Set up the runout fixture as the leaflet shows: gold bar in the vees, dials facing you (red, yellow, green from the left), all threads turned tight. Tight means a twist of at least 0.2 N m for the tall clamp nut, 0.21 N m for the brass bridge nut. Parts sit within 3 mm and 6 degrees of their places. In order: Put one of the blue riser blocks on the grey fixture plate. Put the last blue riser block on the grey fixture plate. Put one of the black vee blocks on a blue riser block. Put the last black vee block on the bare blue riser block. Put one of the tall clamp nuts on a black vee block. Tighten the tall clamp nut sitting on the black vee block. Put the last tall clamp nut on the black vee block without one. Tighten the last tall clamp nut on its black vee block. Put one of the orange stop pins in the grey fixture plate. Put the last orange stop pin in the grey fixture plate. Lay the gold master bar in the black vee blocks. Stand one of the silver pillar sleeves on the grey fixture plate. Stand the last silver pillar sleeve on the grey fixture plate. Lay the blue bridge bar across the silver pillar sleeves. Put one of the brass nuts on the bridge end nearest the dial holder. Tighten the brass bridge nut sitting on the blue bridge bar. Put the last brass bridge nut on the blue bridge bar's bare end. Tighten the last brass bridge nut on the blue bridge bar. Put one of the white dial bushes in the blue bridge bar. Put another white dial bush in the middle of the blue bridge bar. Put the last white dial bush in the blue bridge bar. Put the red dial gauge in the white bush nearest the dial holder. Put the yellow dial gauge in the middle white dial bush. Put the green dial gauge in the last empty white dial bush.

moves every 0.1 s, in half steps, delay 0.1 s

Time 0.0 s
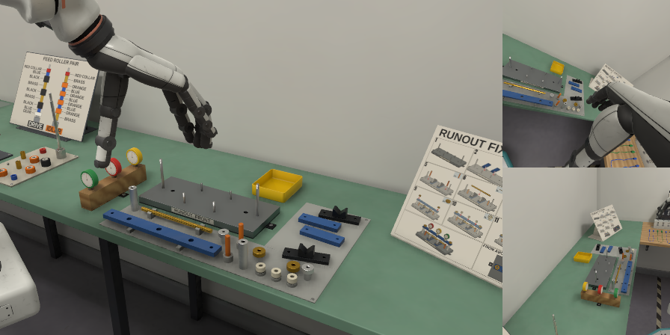C525 R460574430500600500580500560136t521485675i530648677m506649678r482650673l460647646e340513440

hold
B501497502
B502490506
B504481511
B506472516
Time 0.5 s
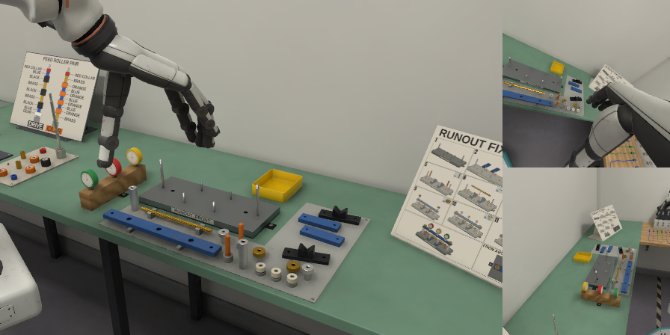C525 R462574430500600500579500561136t521485675i530648677m506649678r482650673l460647646e341513438

B508463522
B510454527
B512448531
B514442535
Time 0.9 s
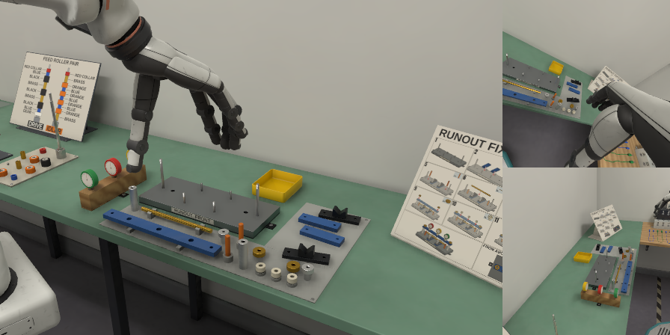C525 R475574427500600500575500567136t521484675i530648677m506649678r482650673l460647646e352513428

B515439536
B516435539
B516434540
B515436539
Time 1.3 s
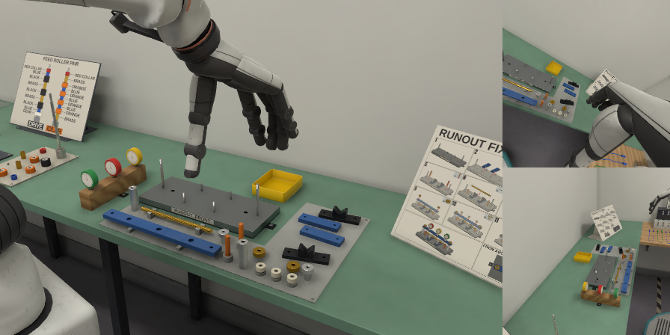C525 R497574423500600500566500575136t521484675i530648677m506649678r482650673l460647646e373513411

B515437538
B515438537
B514443534
B512449531
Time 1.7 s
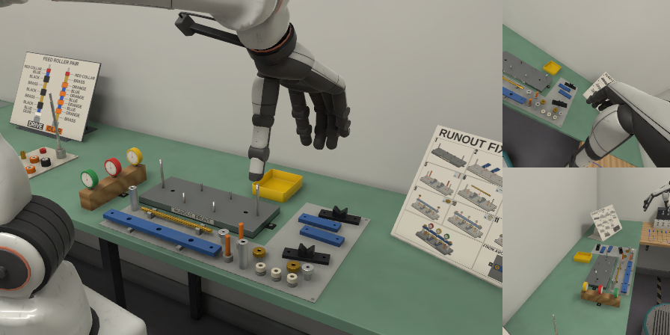C525 R515574423499600500558500581136t521484675i530648677m506649678r482650673l460647646e397513396

B510455527
B508462523
B507470518
B505480512
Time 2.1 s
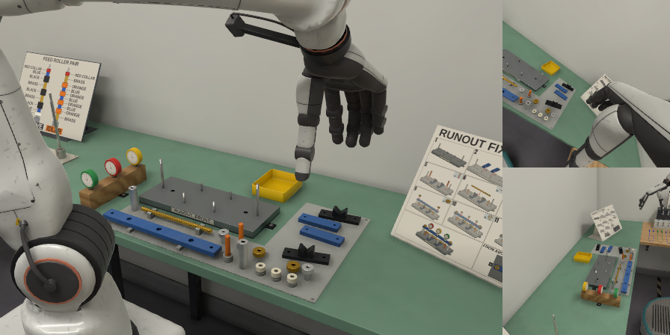C525 R532574424499600500551500586136t521484675i530648677m506649678r482650673l460647646e415513387

B502490506
hold
hold
hold
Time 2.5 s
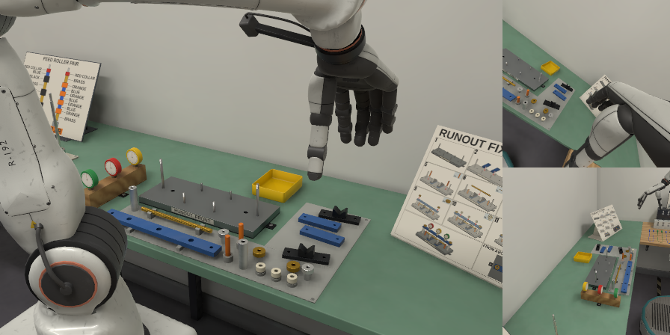C525 R535574425499600500549500587136t521484675i530648677m506649678r482650673l460647646e421513385

hold
hold
Rr500498500
Ri502500500m501500500r500472500l501489505
Ri503500500m502500500r501427480l505450508
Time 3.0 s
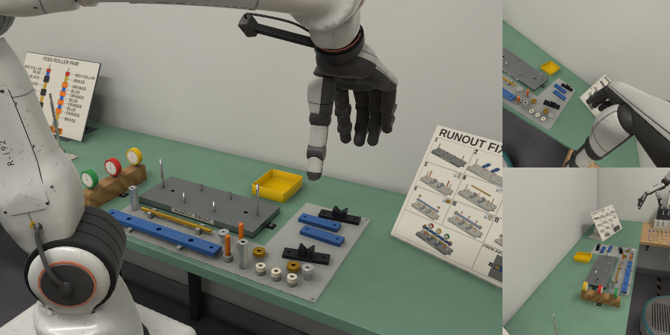C525 R535574425499600500549500587136t521485675i530648677m506649678r482649673l460647646e421513385

Ri503500500m503500500r503415438l510415480
Rr503447427l509427438
Rr502485454l505468436
Rl501497467
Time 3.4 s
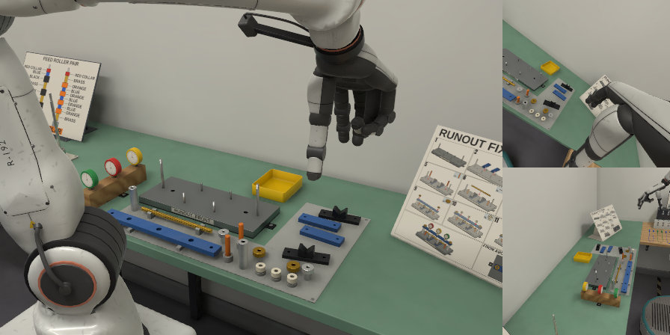C525 R535574425500600500549500587136t521484675i533648677m509649678r485556604l471553606e420513385

Rr501500497l500502490
R500500504500502500500t500502501i500494501m500497500r500501494l500501496
R502500519500508500500t500508501i500492501m500492500
R505498537500518500500t500509501i500494500m500489500
